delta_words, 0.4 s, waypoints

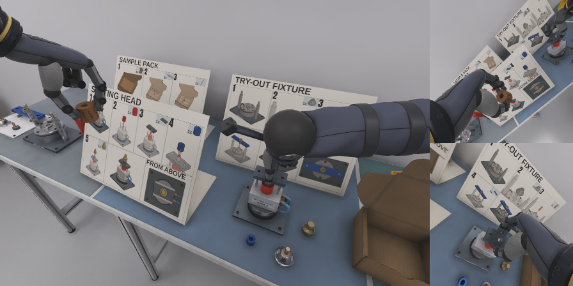R 135 381 345, 0 100 0, 40 0 92, 33, tips 14 22 124, 23 70 125, 6 71 125, -10 43 56, -22 42 51. L -243 200 346, 0 100 0, -57 0 -83, 25, tips 16 -25 124, 24 -65 125, 7 -65 125, -10 -43 56, -22 -42 51. Base. Camera 532, 0 64 77, 100 0 0

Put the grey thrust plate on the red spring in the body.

R down 17 away 1 tipaway 0 close 15t501517496i499493498m500492498r500500500l500500500 L away 1 tipaway 0 close 15t501487497i499507498m499505498r500500500l500500500 B500500500
